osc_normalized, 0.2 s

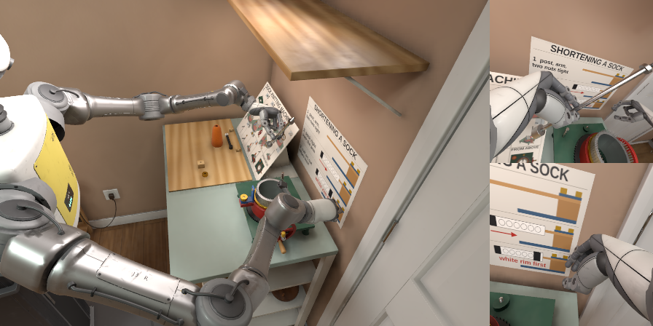R 834 -190 159, 42 31 -85, 88 -35 31, 22, tips 15 31 135, 26 70 136, 7 70 135, -11 44 71. L 796 109 273, -2 -81 -59, -100 3 -1, 5, tips 17 -38 134, 27 -59 136, 6 -60 135, -11 -47 60. Base. Camera 345 -651 898, 30 69 -66, 93 -37 4

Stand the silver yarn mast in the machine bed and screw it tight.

[0.000, 0.000, 0.000, 0.000, 0.000, 0.000, 0.56, 0.000, 0.000, 0.000, 0.000, 0.000, 0.000, 0.000, 0.000, 0.000, 0.000, 0.000, 0.000, 0.049, -0.297, -0.046, -0.266, -0.003, 0.035, 1.00, 0.000, 0.000, 0.000, 0.000, 0.000, 0.000, 0.000, 0.000, 0.000, 0.000, 0.000, 0.000, 0.000, 0.000, 0.000]
